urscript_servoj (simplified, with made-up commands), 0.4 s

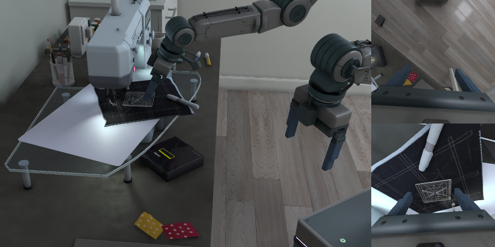R joints 39 10 48 -5 -66 34, 772 -414 129, 34 -26 -90, 61 79 1, 96. L joints 44 -1 65 7 -109 4, 723 204 263, 0 -13 -99, -1 99 -13, 101. Torso joints 883. Camera 1369 790 821, -44 -73 -52, -86 51 2
right: servoj([0.6849, 0.1816, 0.8455, -0.0945, -1.1576, 0.5922])
right: rq_move(32)
left: servoj([0.7762, -0.0162, 1.1312, 0.1218, -1.8963, 0.0627])
left: rq_move(20)
set_torso([0.883])

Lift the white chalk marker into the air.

right: servoj([0.6839, 0.1740, 0.8987, -0.0468, -1.3937, 0.8347])
right: rq_move(94)
left: servoj([0.7277, -0.0568, 1.1190, 0.4416, -1.7745, 0.1929])
left: rq_move(37)
